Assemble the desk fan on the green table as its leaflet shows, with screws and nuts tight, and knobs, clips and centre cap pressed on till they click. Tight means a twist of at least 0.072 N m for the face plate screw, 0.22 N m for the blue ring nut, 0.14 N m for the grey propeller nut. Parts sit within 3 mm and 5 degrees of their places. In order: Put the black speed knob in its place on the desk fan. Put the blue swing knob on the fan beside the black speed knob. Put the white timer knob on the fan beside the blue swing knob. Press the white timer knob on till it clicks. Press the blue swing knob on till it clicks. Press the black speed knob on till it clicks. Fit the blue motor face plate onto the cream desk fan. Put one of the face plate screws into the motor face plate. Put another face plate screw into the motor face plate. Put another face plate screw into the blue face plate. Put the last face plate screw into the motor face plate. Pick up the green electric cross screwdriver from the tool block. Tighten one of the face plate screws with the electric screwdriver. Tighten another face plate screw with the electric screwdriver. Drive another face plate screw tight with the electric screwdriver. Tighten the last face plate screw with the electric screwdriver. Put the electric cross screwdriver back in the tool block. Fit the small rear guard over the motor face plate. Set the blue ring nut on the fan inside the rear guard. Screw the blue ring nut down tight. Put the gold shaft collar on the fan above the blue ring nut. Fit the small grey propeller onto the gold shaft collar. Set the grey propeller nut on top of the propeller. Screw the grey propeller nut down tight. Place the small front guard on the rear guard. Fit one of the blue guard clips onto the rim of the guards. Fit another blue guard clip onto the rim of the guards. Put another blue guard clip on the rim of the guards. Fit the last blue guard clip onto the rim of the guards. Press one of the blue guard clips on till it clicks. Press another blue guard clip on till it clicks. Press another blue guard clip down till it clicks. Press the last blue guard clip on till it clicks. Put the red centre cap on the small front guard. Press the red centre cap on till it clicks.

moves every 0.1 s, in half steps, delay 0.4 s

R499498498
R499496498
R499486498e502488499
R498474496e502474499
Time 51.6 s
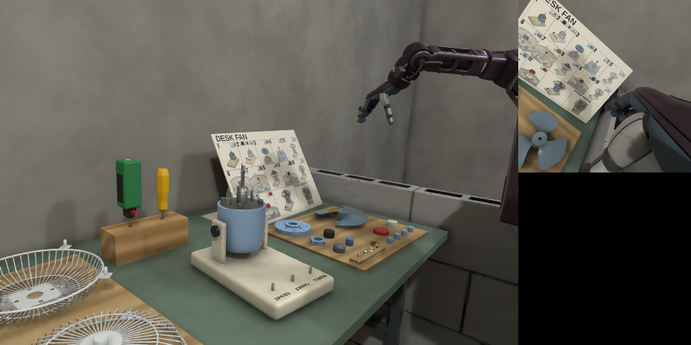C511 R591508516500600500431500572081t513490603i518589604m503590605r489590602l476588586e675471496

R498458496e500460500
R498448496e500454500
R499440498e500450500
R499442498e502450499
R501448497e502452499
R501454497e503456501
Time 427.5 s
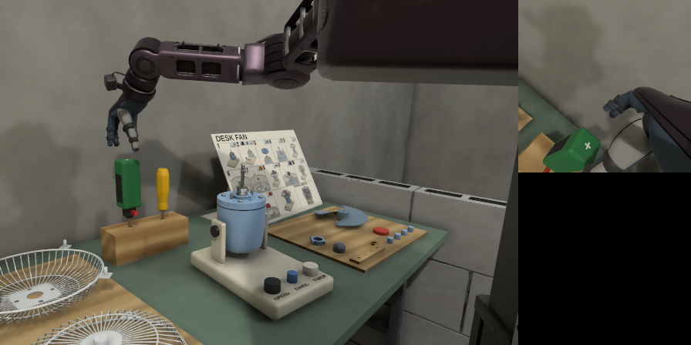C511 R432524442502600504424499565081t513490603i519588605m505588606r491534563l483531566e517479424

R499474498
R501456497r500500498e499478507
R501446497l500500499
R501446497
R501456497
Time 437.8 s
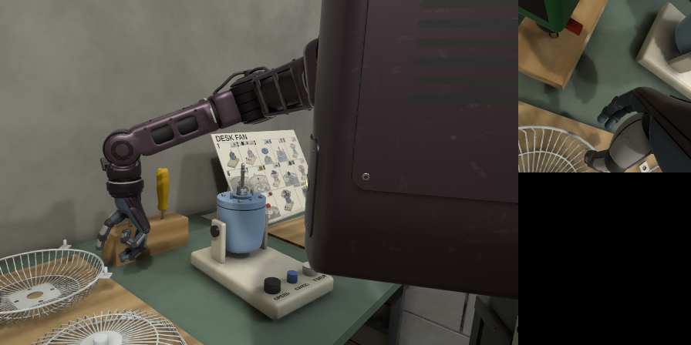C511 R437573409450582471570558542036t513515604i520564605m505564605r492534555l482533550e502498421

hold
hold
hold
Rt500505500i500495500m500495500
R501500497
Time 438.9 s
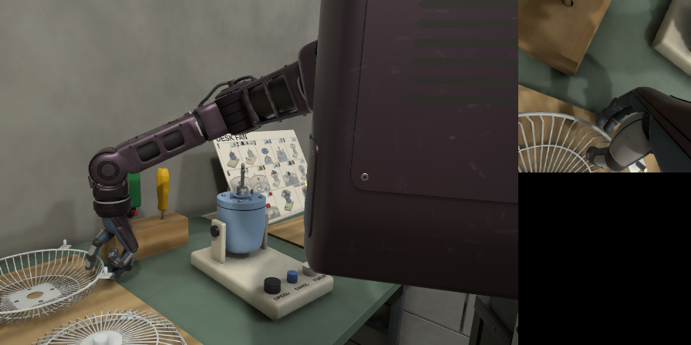C511 R433580407450582471570558542026t513520604i520558605m505558605r492534555l482533550e498502418

Rt500504500i500496500m500495500
Rt500504500i500495500m500495500
Rt500504500i500495500m500495500
Rt500504500i500495500m500495500
Rt500504500i500495500m500495500
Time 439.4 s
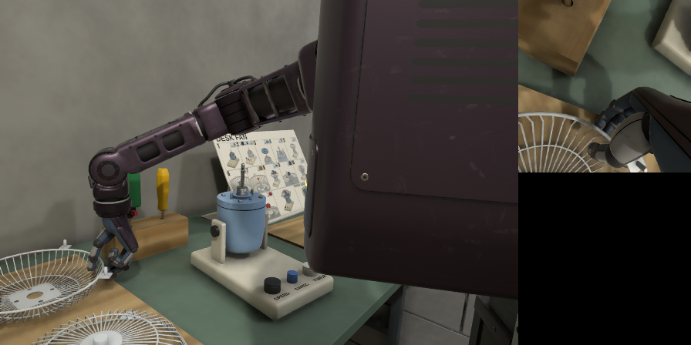C511 R433580407450582471570558542014t513525604i520552605m505550605r492534555l482533550e498502418

Rt500504500i500495500m500499500
Rt500504500i500495500
Rt500501500i500498500m500498499
Rt501511495i498495497m499492496r500500499l501500499
Rt502520491i497491495m499488494r500500497l501500498
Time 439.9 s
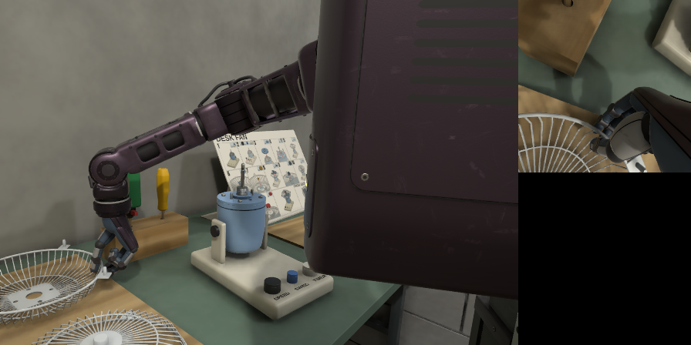C511 R433580407450582471570558542002t513530604i520545606m505544606r492534555l482533550e498502418

R502496499t503524489i498491495m499488494
R501486497t503525488i498491495m498488494l500500498
R501476497t503527487m498489494r500500498l500500498
R501472497r500500498
R502474499i497491495m498488493r500500498l501500498
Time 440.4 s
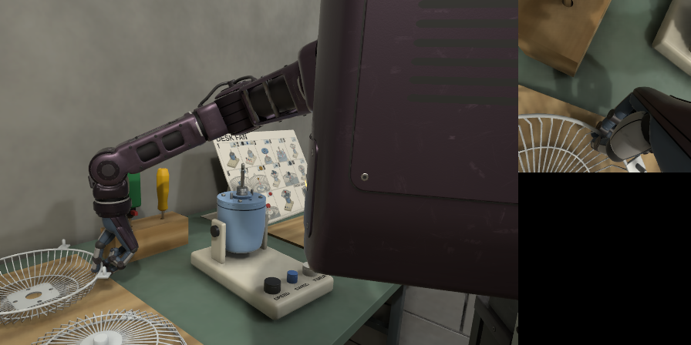C511 R433580407450582471570558542000t513531604i519540605m506541605r492533553l482533548e498502418

R502482499t504528485i497489494m498487492r500500498
Rt504531483i497487493m498485491r500500498l500500498
Rt504532482i498486493m498485490r500500498
Rr500501498l500500498
Rl500501499
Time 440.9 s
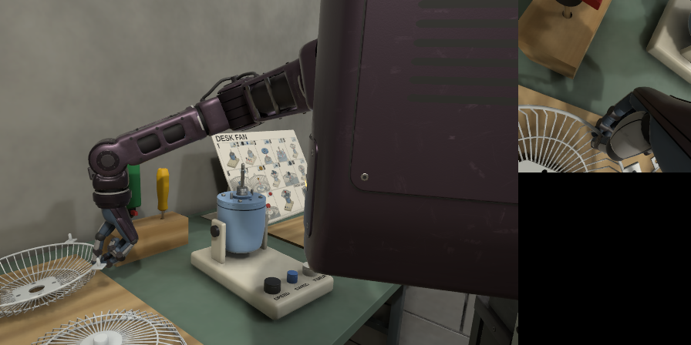C511 R433575407451582471570557542000t513532604i518542605m506542605r492533551l483533546e499499419

R501496497
R501484497e498482501
R501468497r500501499l500501499e498466501
R501452497e500454500
R501442497e503448501
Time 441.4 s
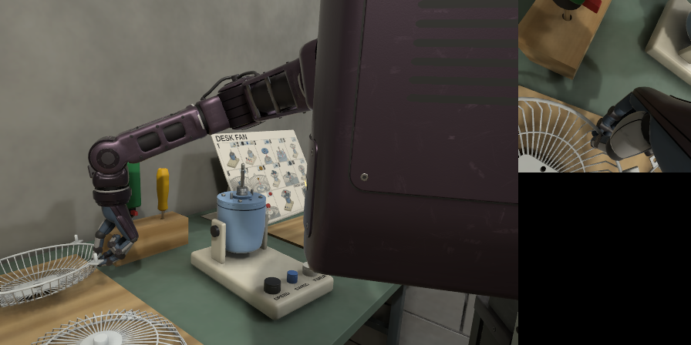C511 R433575407451582471571557542000t514532604i518542605m505541605r492534548l482534544e499499419

R502436499e503444503
R502440499t502531482r499501500e503446501
R502446499e503448501
R501448497e500450500
R501448497e500450500
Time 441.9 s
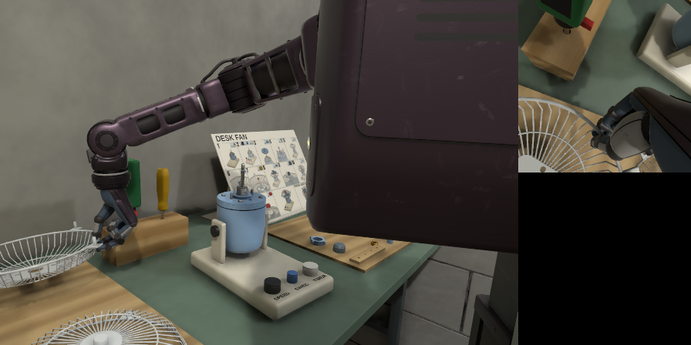C511 R433564407451582471571557542000t514532604i518542605m505541605r492535547l482535543e499489419

R501448497e500450500
R501446497e503450501
R501450497e500450500
R502458499e499452498
R502472499e497468499
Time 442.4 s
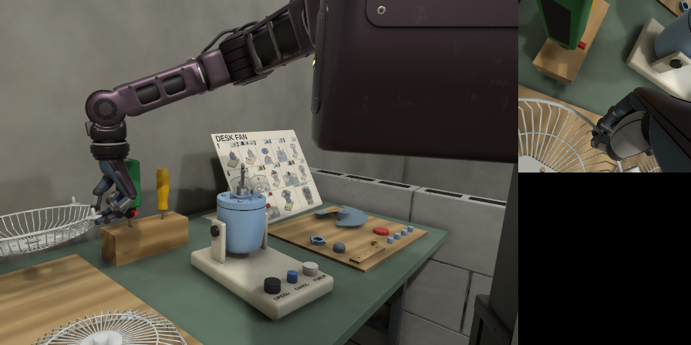C511 R433552407451582471571557542000t513533604i518542605m505541605r491536547l482535543e499476419

hold
hold
R501498497
hold
hold
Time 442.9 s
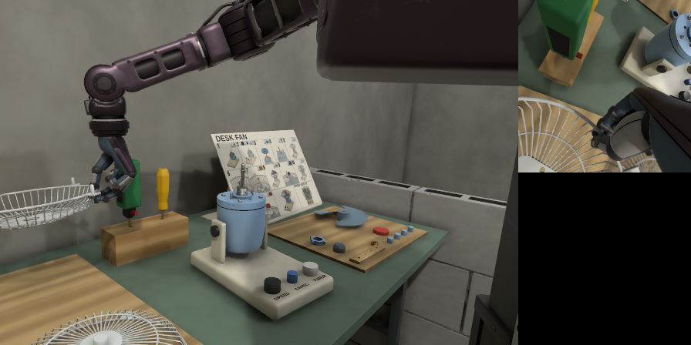C511 R433544407451582471571557542000t513533604i518542605m505541605r491536547l482535543e498468419

R501476497
R502452499t501531483
R505426502e517456514
R511414506500494500500e515440515
R526416520500482500500e531434522
R539428536500470500500
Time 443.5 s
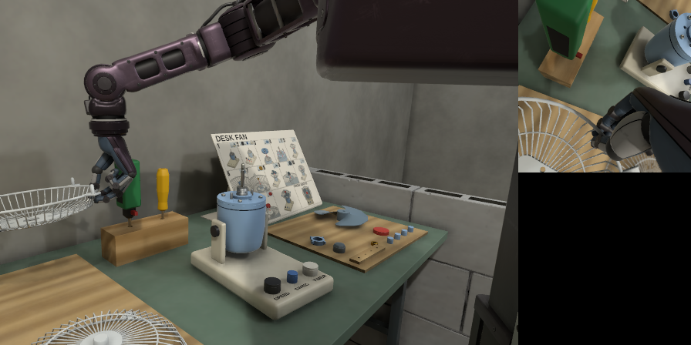C511 R433542407451582471570557542000t513533604i518542605m505541605r491536547l482535543e499466419

R551452548498464501500
R556472555498460501500
R558484554500458500500
R558486554501458502500
R557488552501458502500i498487494
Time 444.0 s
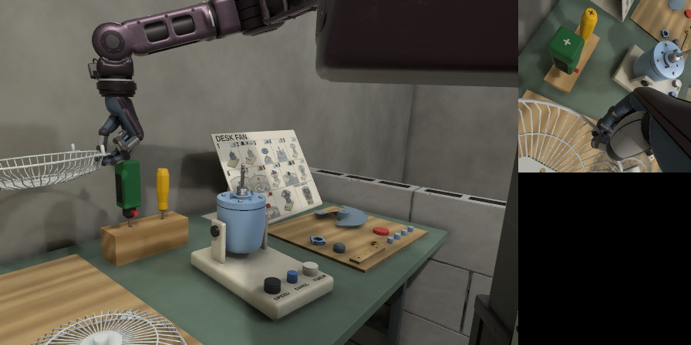C511 R438524412455582465565557551000t513532604i518542605m505541605r491536547l482535543e508455424

R557490552500458500500
R557490552500458500500
R555488553500458500500t501531483i498486493
R555488553500458500500
R555488553500458500500
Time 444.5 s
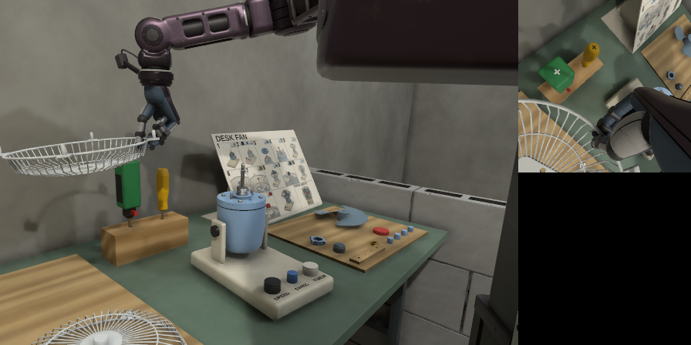C511 R452521424469582452544558569000t513533604i518542605m505541605r491536547l482535543e523455429

R555490553500458500500t501532482i497489495
R555488553500458500500
R555488553500458500500
R554488551500458500500
R556490550500458500500
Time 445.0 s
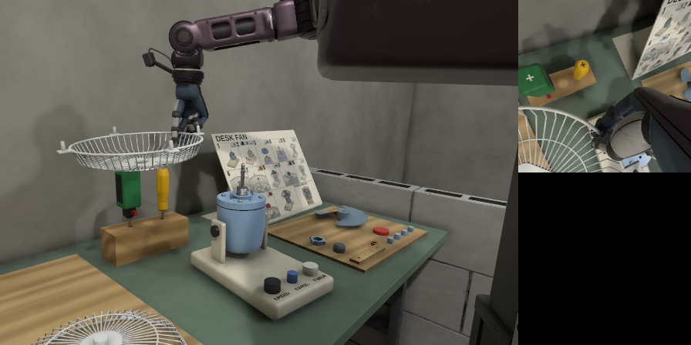C511 R466519437487582444518557580000t512532604i520541605m505542605r491536547l482535543e534456430

R555490548500458500500
R549490544500462500500
R542494537500468500500
R528506525500478500500
R516516513500486500500
